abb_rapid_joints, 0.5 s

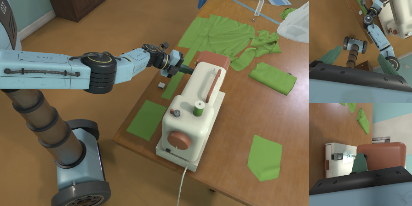R joints 70 6 -106 51 12 -58 -164, 692 -113 189, 85 -25 -47, 45 -14 88, 0. L joints 123 4 -96 73 -57 97 -111, 420 -35 560, 0 0 -100, 0 -100 0, 110. Torso joints 404. Camera 343 -701 834, 18 58 -79, 95 -32 -2
T_ROB_R: MoveAbsJ [69.5,6.0,-106.0,51.3,11.8,-57.6,-164.3], vmax, fine, tool0;
T_ROB_R: g_MoveTo 0.0;
T_ROB_L: MoveAbsJ [123.4,3.8,-96.0,72.7,-57.1,96.6,-111.0], vmax, fine, tool0;
T_ROB_L: g_MoveTo 110.0;
Set_torso [404.2];

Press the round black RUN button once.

T_ROB_R: MoveAbsJ [69.7,6.6,-106.0,54.9,11.5,-60.6,-163.6], vmax, fine, tool0;
T_ROB_L: MoveAbsJ [123.4,3.9,-96.0,72.8,-57.1,96.6,-110.9], vmax, fine, tool0;
